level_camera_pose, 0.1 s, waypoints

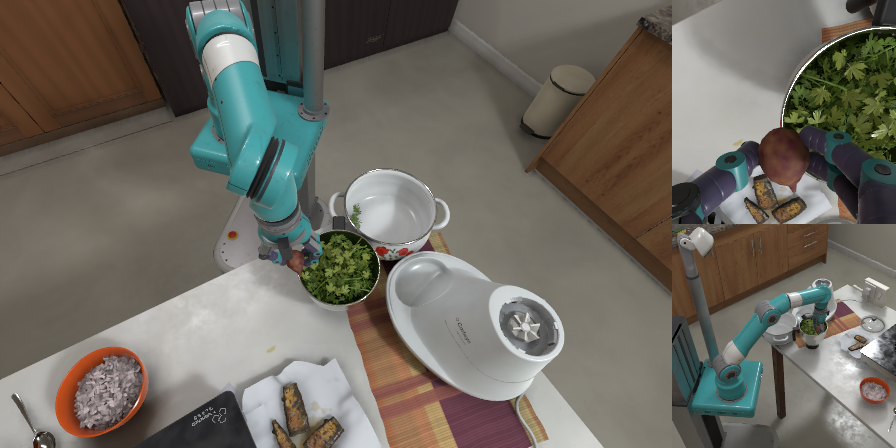R -43 522 250, 11 99 0, 98 -10 15, 24, tips 0 -21 122, 10 16 123, -10 19 123. Camera 705, 4 85 52, 100 -5 0
R489630313511599500598490515024t500500500i500500500m500500500

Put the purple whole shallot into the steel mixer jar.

R497628316510600501598490516010t500512496i500492498m500489497
